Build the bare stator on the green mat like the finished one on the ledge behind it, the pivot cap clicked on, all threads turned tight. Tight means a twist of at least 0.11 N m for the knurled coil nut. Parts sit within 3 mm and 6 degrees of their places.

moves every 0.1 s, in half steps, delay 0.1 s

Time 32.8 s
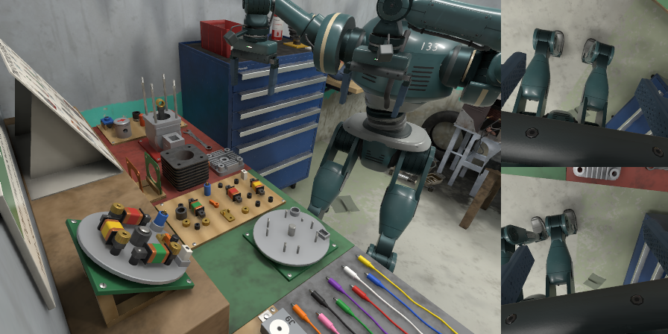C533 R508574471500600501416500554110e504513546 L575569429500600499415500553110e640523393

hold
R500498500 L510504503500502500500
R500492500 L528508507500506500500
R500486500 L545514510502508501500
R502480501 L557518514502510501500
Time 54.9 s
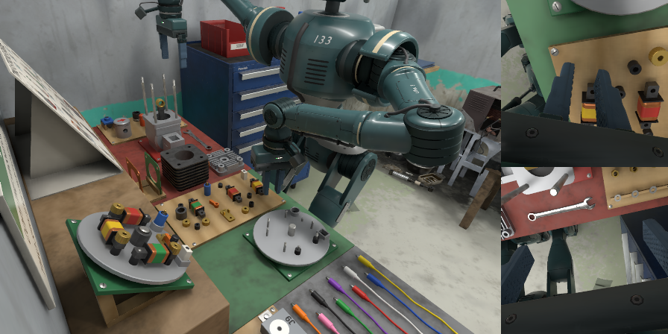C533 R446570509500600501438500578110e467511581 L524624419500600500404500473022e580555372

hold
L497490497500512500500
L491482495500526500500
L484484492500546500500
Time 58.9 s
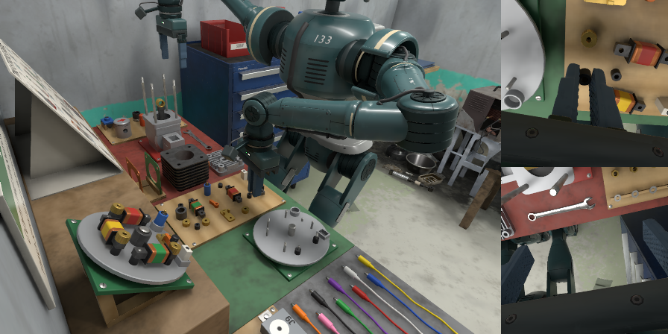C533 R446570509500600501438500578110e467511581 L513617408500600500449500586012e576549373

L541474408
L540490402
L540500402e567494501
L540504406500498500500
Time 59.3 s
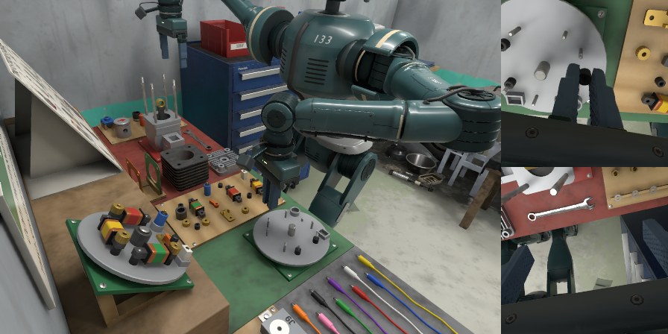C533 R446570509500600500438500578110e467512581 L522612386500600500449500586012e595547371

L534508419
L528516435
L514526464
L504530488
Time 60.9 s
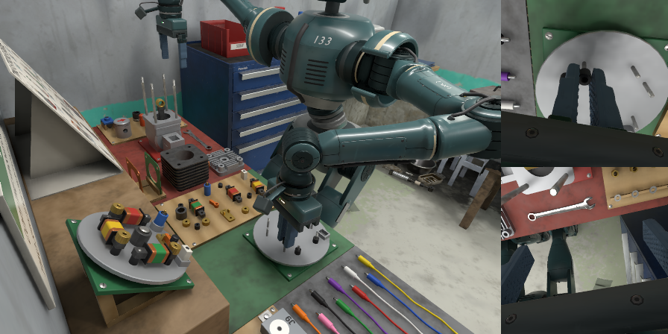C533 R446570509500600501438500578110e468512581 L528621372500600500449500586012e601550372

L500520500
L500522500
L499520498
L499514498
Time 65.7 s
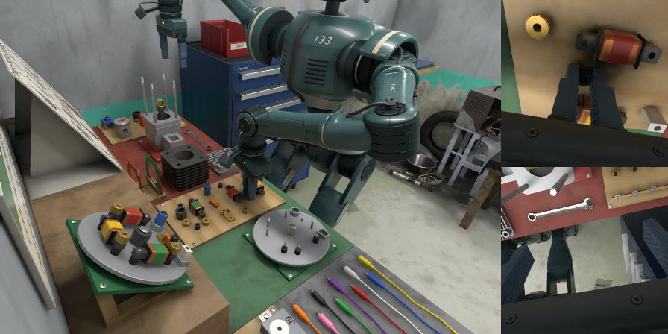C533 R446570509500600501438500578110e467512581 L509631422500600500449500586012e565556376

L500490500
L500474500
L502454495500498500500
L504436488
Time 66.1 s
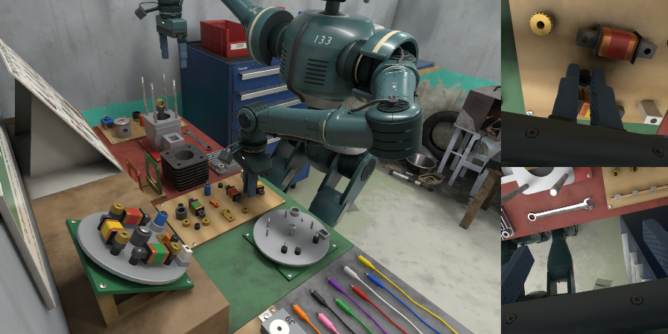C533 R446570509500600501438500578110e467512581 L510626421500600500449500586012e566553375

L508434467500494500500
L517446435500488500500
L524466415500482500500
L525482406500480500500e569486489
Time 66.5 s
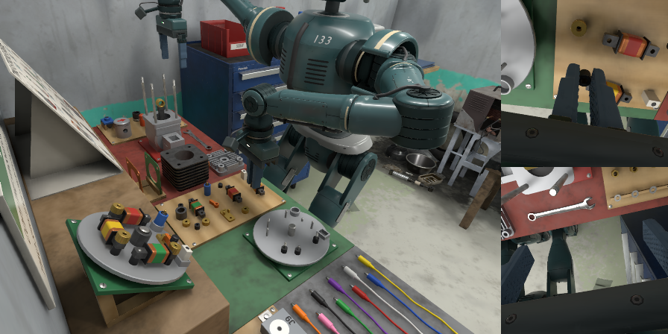C533 R446570509500600501438500578110e467512581 L513614409500600500442500581012e578548372

Re498502501 L524494404500482500500e562492492
L524500404500482500500
L521508414499482498500
L517518430499486498500
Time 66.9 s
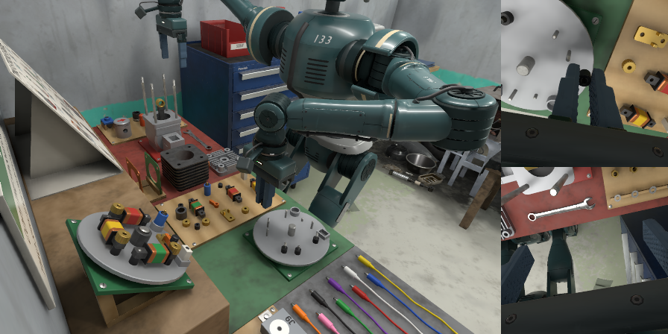C533 R446570509500600501438500578110e467512581 L517613390500600500432500573012e588547371

L510522455500492500500
L505528481
L500522496
L498510501
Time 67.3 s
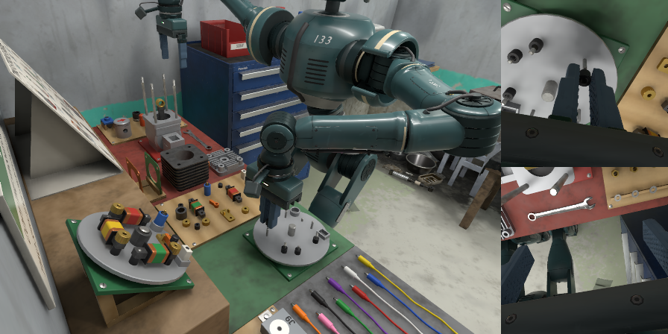C533 R446570509500600501438500578110e467512581 L519619382500600500428500570012e592550371

hold
hold
L501506502
L501510502
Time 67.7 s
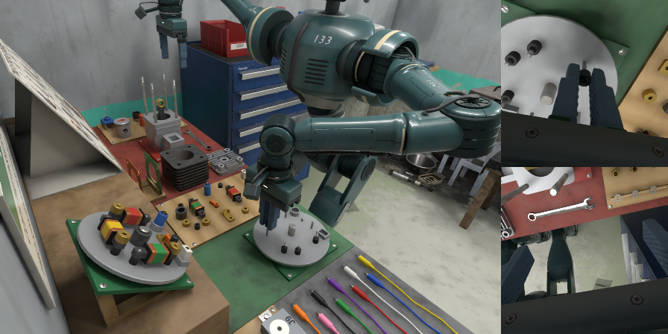C533 R446570509500600501438500578110e467512581 L519619382500600500428500570012e592550371

L500510500
L500508500
L500510500
L500512500
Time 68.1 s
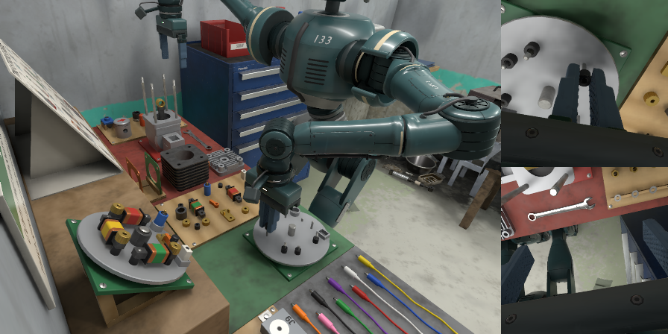C533 R446570509500600501438500578110e467512581 L519621383500600500428500570012e592551371

L500514500
L500516500
L500516500500498500500
L500516500
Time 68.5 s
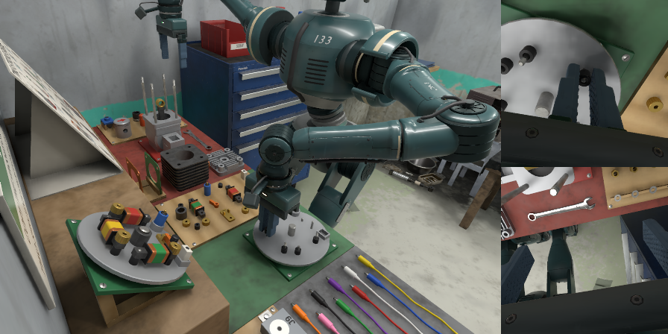C533 R446570509500600501438500578110e467512581 L519625383500600500428500570012e591552371

L500512500
L500508500
hold
hold
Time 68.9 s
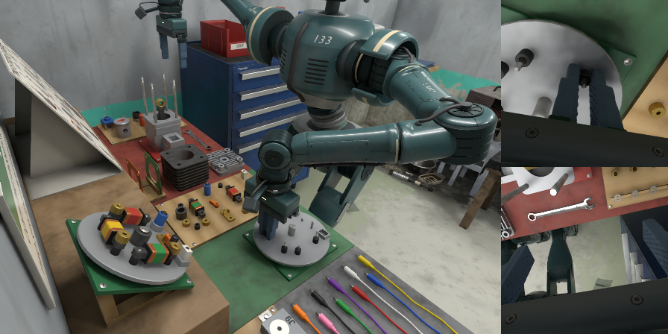C533 R446570509500600501438500578110e467512581 L519627383500600500428500569012e591553371

L500502500500500500519
hold
hold
hold
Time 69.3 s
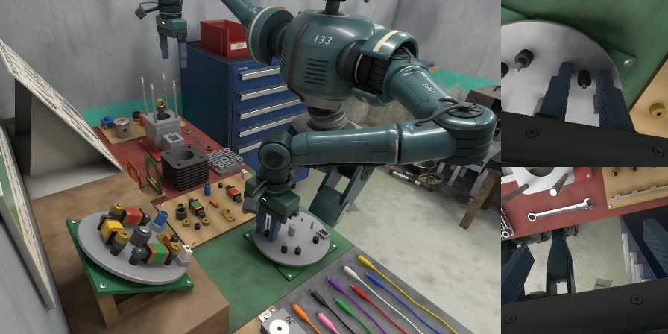C533 R446570509500600501438500578110e467512581 L519627383500600500428500569031e591553371

hold
hold
L500490500
L500472500
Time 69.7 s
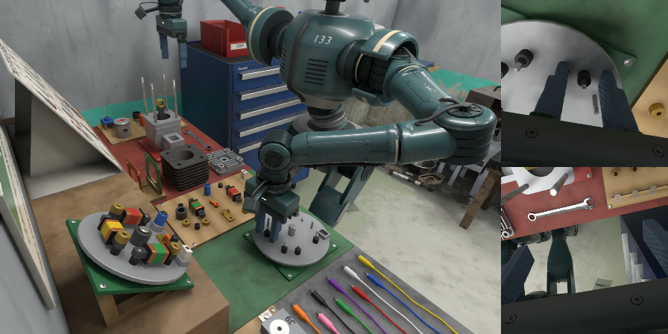C533 R446570509500600501438500578110e467512581 L519627383500600500428500569031e591553371

L499460513500490500500
L498458538500474500500
L494468565500454500500e481482501
L492484587499436498500e464490502
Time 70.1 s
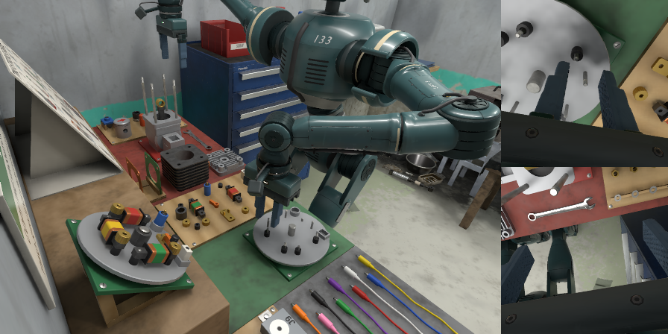C533 R446569509500600501438500578110e467511581 L519618390500600500416500554031e590549371

L490496599500428500500e456496503
L490500603500424500500
L490500603500424500500
L489504601502426499500
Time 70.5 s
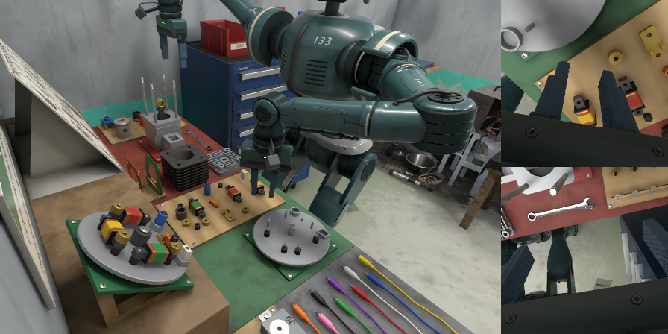C533 R446570509500600501438500578110e467512581 L516617413500600499400500501031e578549372

L492512592502432499500
L492520577501442502500
L495526552501458502500
L497528525500478500500
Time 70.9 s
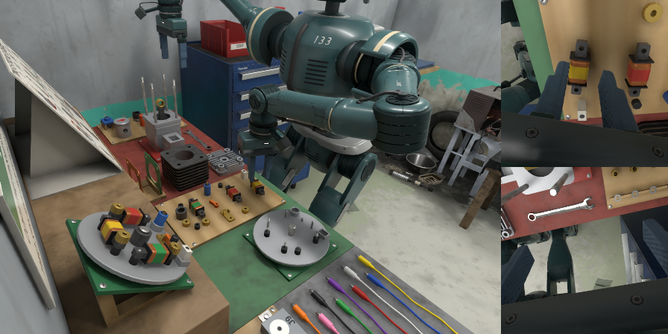C533 R446570509500600501438500578110e467512581 L515621429500600500408500460031e565553376

L499524509
hold
hold
hold
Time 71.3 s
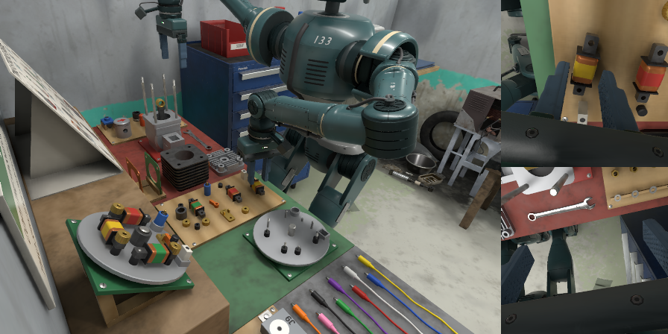C533 R446570509500600501438500578110e467512581 L515624431500600499410500457031e564555376

hold
L500506500
L500510500
L500514500
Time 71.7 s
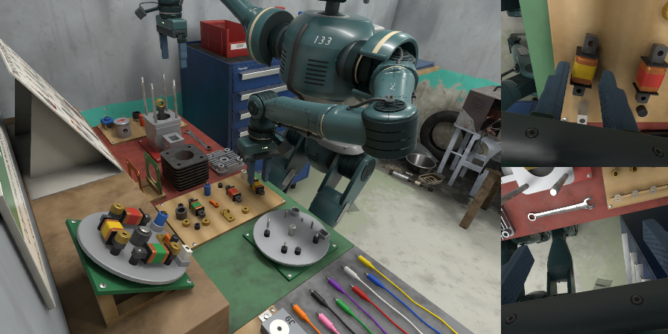C533 R446570509500600501438500578110e467512581 L515625431500600499410500457031e564555376

L500516500
L500518500
L500516500
L500512500
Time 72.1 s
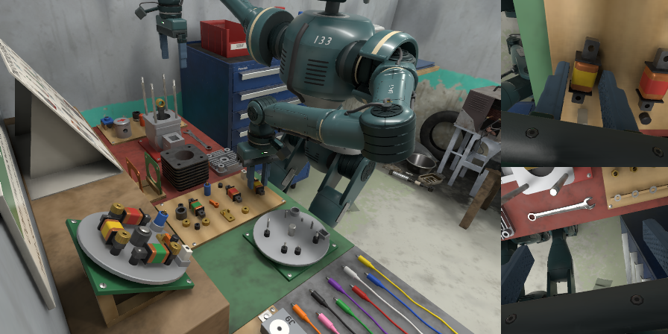C533 R446570509500600501438500578110e467512581 L515629431500600500410500457031e564557376

L500508500
hold
L500502500
hold
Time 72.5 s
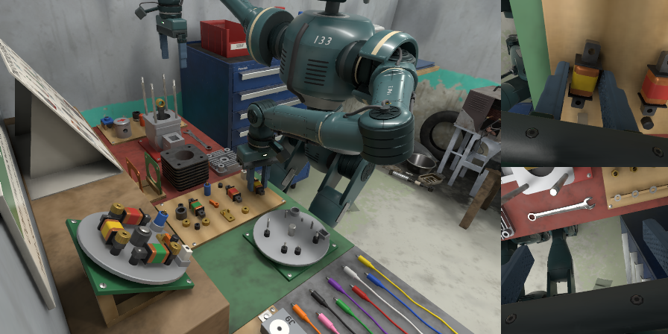C533 R446570509500600501438500578110e467512581 L515630431500600500410500457031e564558376

hold
hold
L500500500500498500469
hold
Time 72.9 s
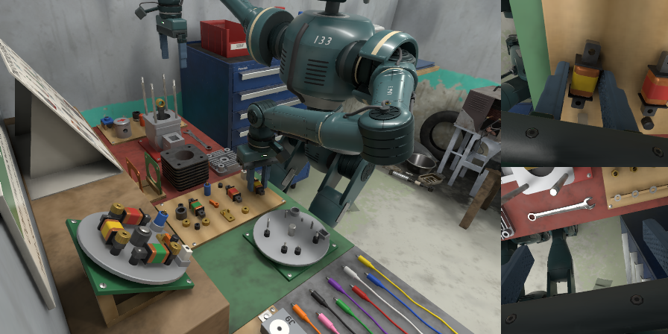C533 R446570509500600501438500578110e467512581 L515630431500600500410500457031e564558376

hold
hold
hold
hold
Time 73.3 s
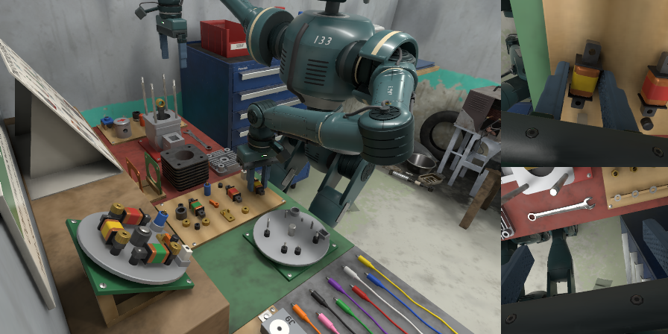C533 R446570509500600501438500578110e467512581 L515630431500600500410500456028e564558376

hold
hold
L499490498
L499474498
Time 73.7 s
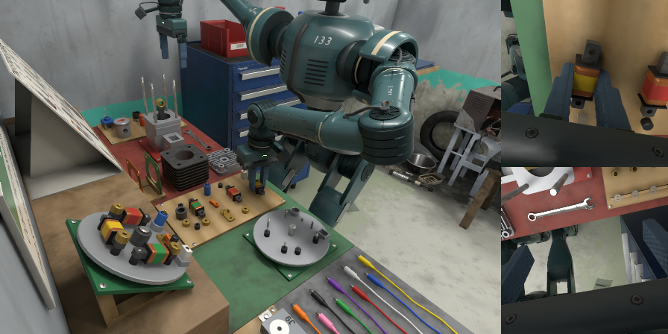C533 R446570509500600501438500578110e467512581 L515630431500600500410500456021e564558376

L501454491
L504436477500498500500e522462491
L508434456502494499500e543458485
Re500496500 L515448429502492499500e566466482
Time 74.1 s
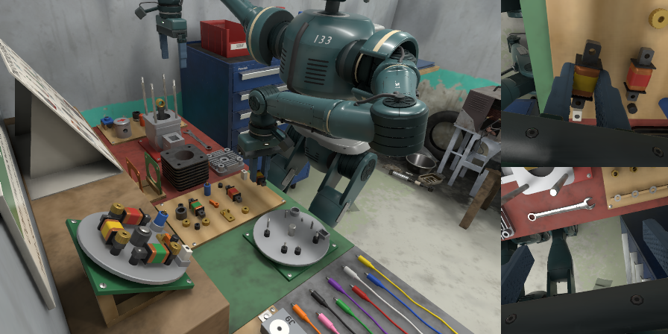C533 R446569509500600500438500578110e467511581 L515617425500600500411500454021e569551374

L516466412500490500500
L517482403500488500500
L518494400500488500500
L518500400500488500500
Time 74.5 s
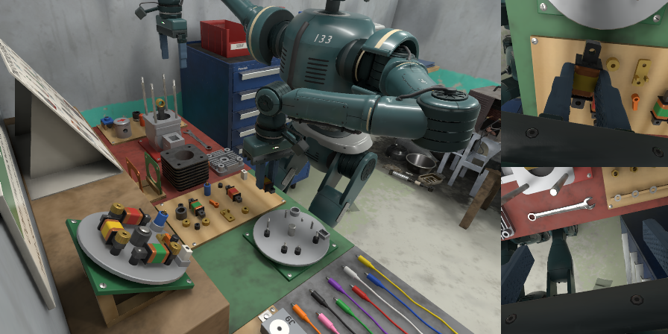C533 R446570509500600501438500578110e467511581 L519613407500600501415500448021e582548372

L518502400498488501500
L517502403498488501500
L514506412500488500500
L512514428500490500500
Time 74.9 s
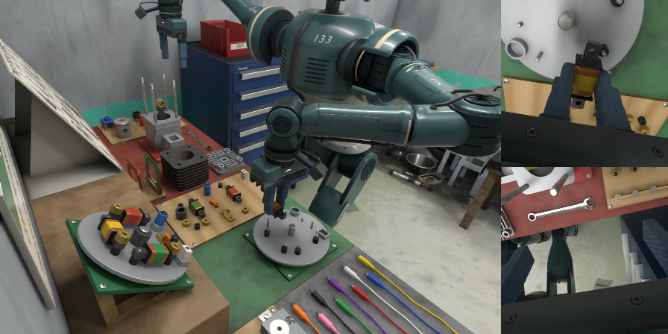C533 R446570509500600500438500578110e467511581 L522613386500600500420500440021e595549371

L507520454
L503526480
L500522496
L498510501
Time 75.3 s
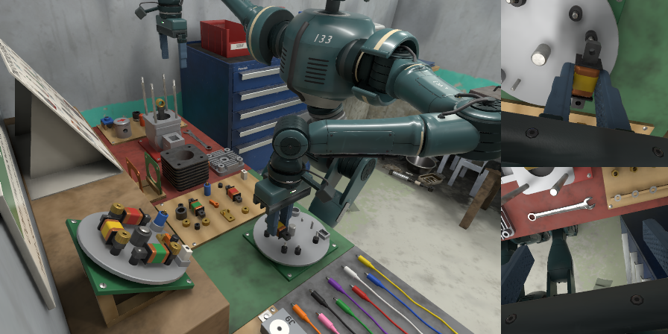C533 R446570509500600501438500578110e467511581 L524619377500600500422500438021e598551371

hold
L501500502
hold
hold
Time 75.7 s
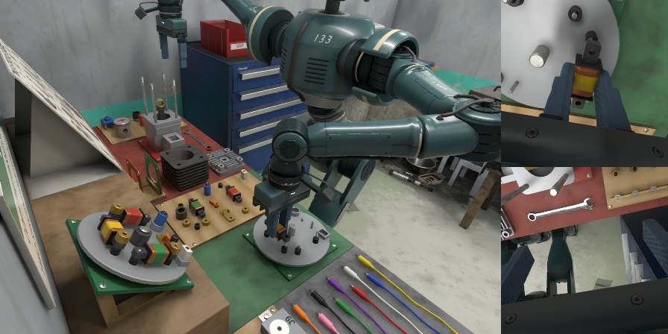C533 R446570509500600501438500578110e467511581 L524619377500600500422500438021e598551371

hold
L500502500500498500500
L499508498
L499510498
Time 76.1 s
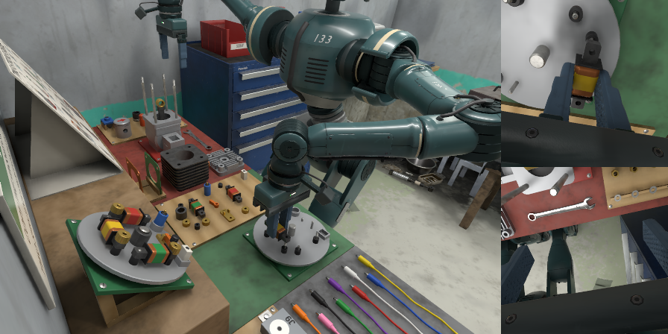C533 R446570509500600501438500578110e467511581 L524619377500600500422500437021e598551371

L500508500
L500508500
L500510500
hold
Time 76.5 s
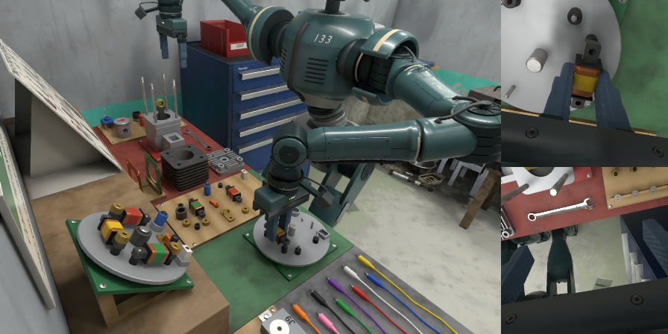C533 R446570509500600501438500578110e467511581 L524622377500600500422500437021e597552371

hold
hold
L500506500
L500512500e497494499
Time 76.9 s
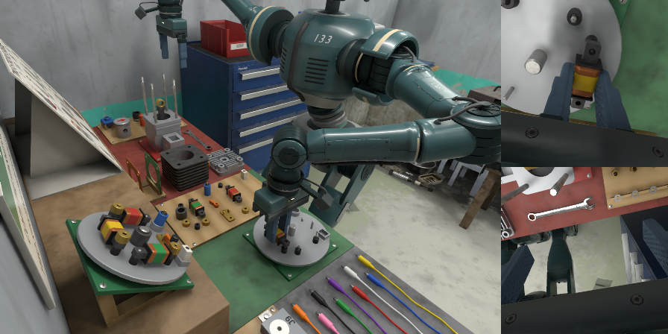C533 R446570509500600501438500578110e467511581 L524623377500600500422500437021e597553371

L500512500e496496500
L500506500
hold
L500500500
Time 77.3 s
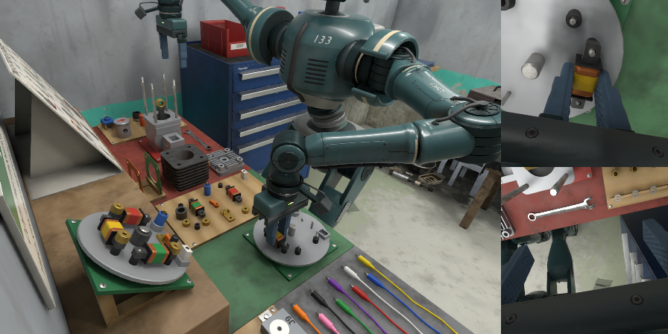C533 R446570509500600501438500578110e467512581 L524624377500600500422500437021e597552371

hold
hold
L500500500500500500510
L500500500500500500506
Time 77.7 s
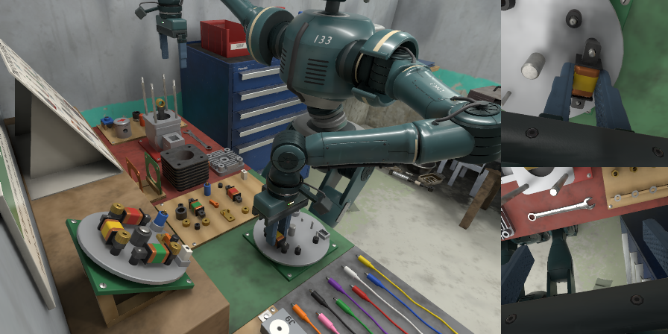C533 R446570509500600501438500578110e467512581 L524624377500600500422500437024e597552371

hold
hold
L500492500
L500474500
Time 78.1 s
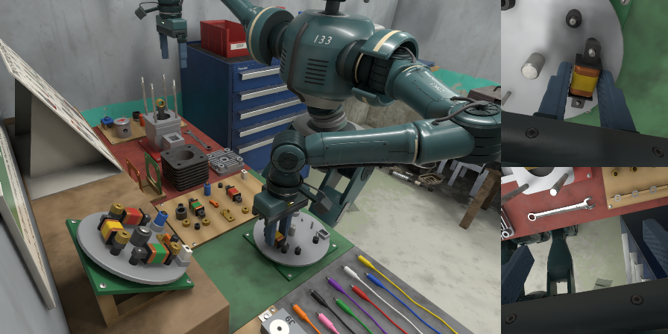C533 R446570509500600501438500578110e467512581 L524624377500600500422500437027e597552371

L497464508500484500500
L489468522500456500500
L483480533500432500500
L476490538500418500500
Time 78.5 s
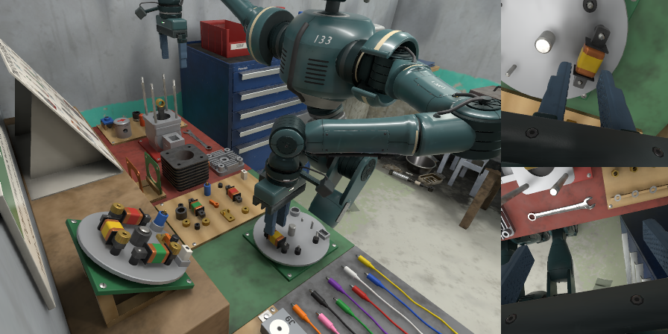C533 R446570509500600501438500578110e467512581 L522617381500600500444500417027e595550371

L475496540502412499500
L477500544502408499500e465498499
L477500544500408500500e466496501
L476500542500408500500e464498502
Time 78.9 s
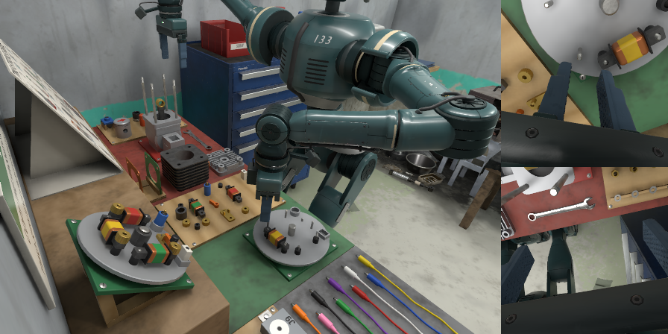C533 R446569509500600501438500578110e467511581 L517617389500600500500500400027e590550371

L476500542500408500500
L476500542500408500500
L476502542500408500500
L478506541502410499500
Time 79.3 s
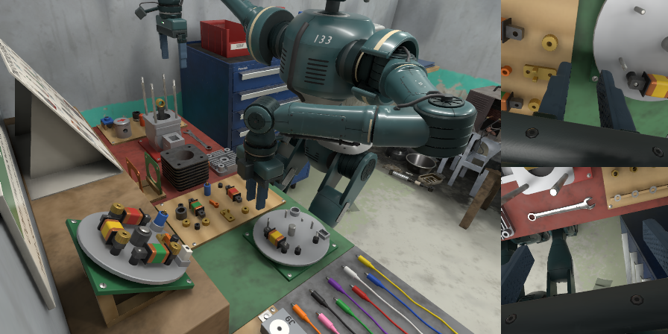C533 R446570509500600501438500578110e467511581 L512617399500600499564500423027e582551372

L479512539502418499500
L482520531500432500500e470504506
L489528522500452500500e480506504
L494530511500476500500e490512502
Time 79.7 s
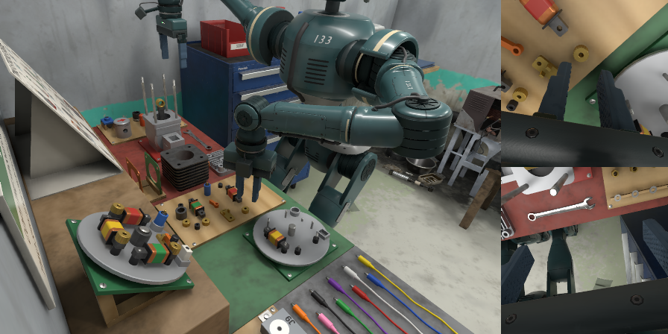C533 R446570509500600501438500578110e467512581 L508620406500600500595500469027e574552373

L499524503500492500500e494512502
Le500506500
hold
L500500500
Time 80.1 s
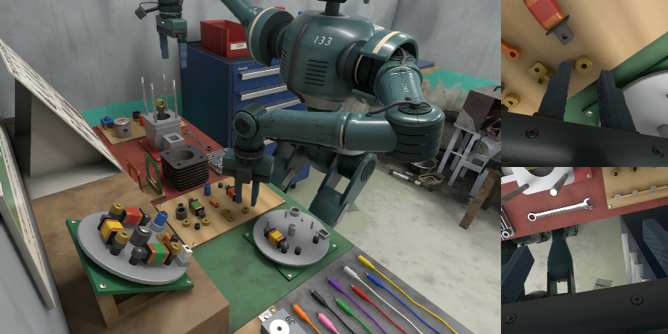C533 R446570509500600501438500578110e467512581 L507625407500600500597500476027e572554373

hold
hold
hold
L498506501
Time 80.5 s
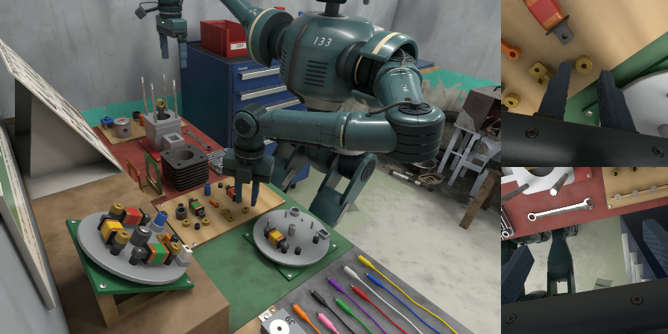C533 R446570509500600501438500578110e468512581 L507624407500600500597500476027e573554373

L498510501500498500500
L500514500
L501518497
L499518498
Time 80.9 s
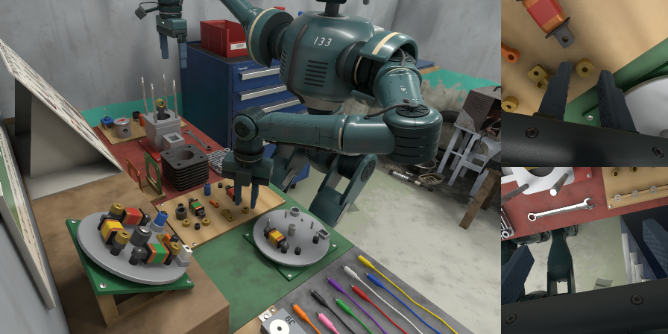C533 R446570509500600501438500578110e468512581 L507627407500600500597500477027e572556374

L500518500
L501514502
L500508500
L500504500
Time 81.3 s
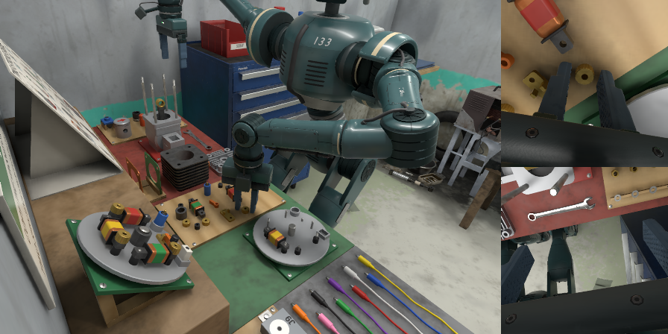C533 R446570509500600501438500578110e468512581 L507630407500600500597500477027e572557374

L500502500
hold
hold
L500500500500500500473
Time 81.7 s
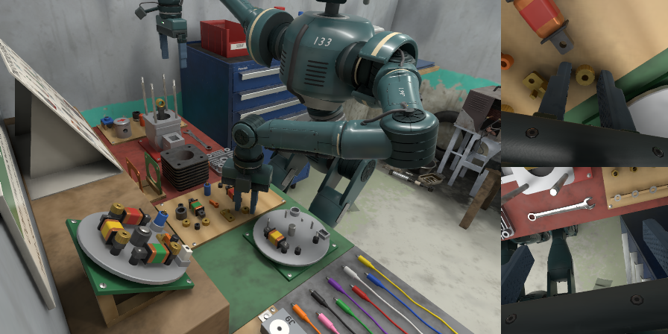C533 R446570509500600501438500578110e468512581 L507631407500600500597500477027e572558374

hold
hold
hold
L500490500
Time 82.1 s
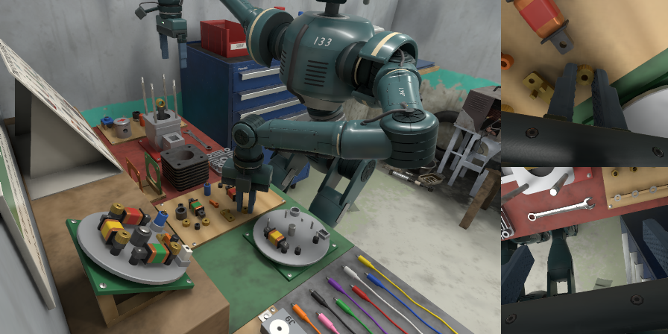C533 R446570509500600501438500578110e468512581 L507631407500600500597500477017e572558374

L502472499
L505448491500490500500
L511428480500476500500
L524428462500458500500
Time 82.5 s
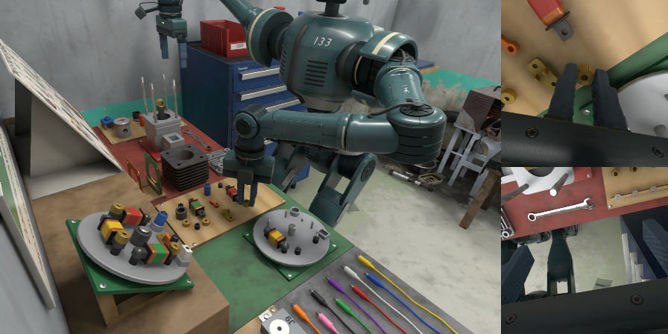C533 R446570509500600501438500578110e468512581 L508620405500600500599500485017e575553373

L535442443500434500500
L544464426500416500500e566484493
Re500496500 L548484420502410499500e569488496
L548498420500408500500
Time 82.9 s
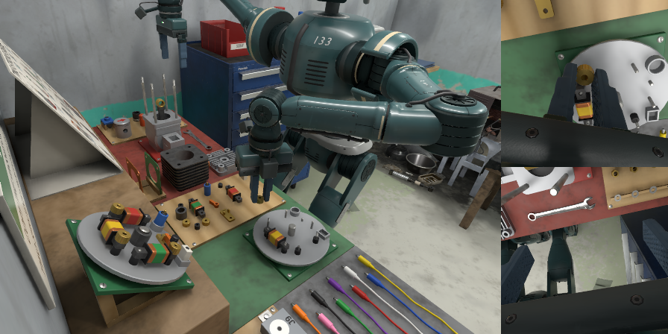C533 R446570509500600500438500578110e468512581 L517611390500600500591500542017e589549371

L548502420500408500500
L545506426500414500500
L539512437500426500500
L526520457499450498500
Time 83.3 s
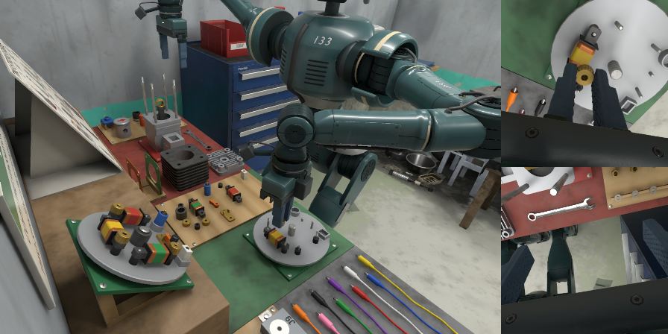C533 R446570509500600501438500578110e468512581 L527613374499600500547500588017e602550372

L510528481499478498500
L500526496
hold
hold
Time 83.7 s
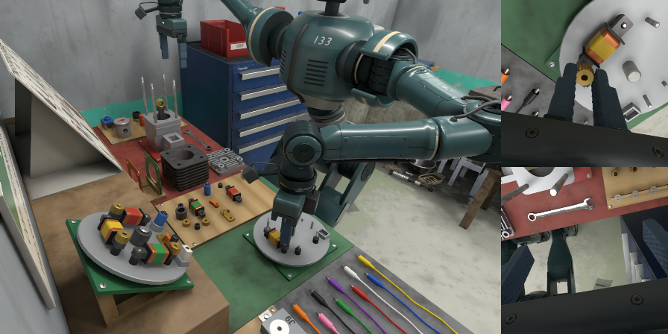C533 R446570509500600501438500578110e468512581 L528617372500600500538500592017e602552372

hold
L498504501
L498510501
L500510500
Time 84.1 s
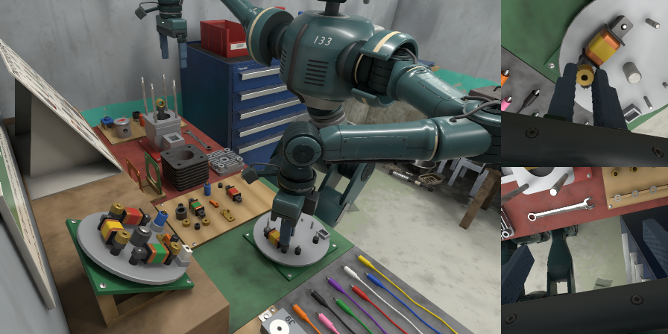C533 R446570509500600501438500578110e468512581 L528618372500600500538500592017e602552372

L500508500
L500510500
L500512500
hold
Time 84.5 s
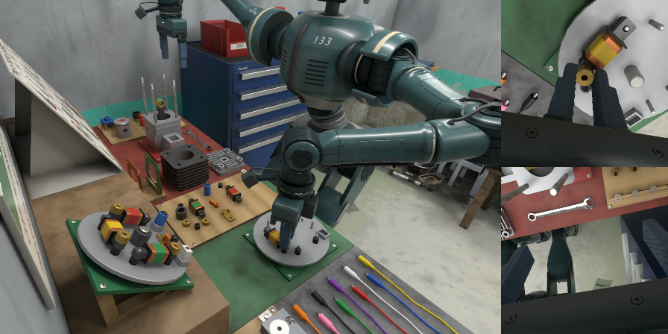C533 R446570509500600501438500578110e468512581 L528620372500600500539500592017e602553372

hold
hold
L500506500501546502500
L500506500501592502500e502496499
